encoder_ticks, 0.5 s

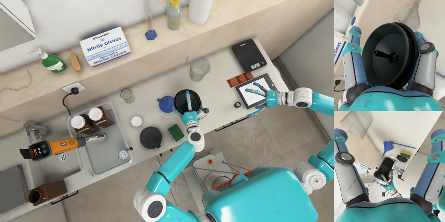R joints 109 90 -88 117 122 -40 -93, 480 -209 258, 44 63 -63, -76 64 12, 126, tips 0 -92 110, 92 0 111, 0 92 111, -92 0 111. L joints 125 59 -100 111 -121 50 -7, 578 104 289, 83 -25 -49, -29 -96 0, 115, tips 0 64 124, 76 0 122, 0 -65 124, -87 0 116. Torso joints 373. Camera 403 285 1150, 21 -9 -97, -40 -92 0
3284,3073,1044,3379,3441,1593,992,126,0,-92,110,92,0,111,0,92,111,-92,0,111,3466,2721,910,3312,675,2613,1967,115,0,64,124,76,0,122,0,-65,124,-87,0,116,373

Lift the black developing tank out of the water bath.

3103,3107,1070,3382,3559,1760,652,126,0,-92,110,92,0,110,0,92,110,-92,0,110,3456,2559,947,3190,709,2519,1892,101,0,26,122,76,0,121,0,-7,116,-82,0,119,373
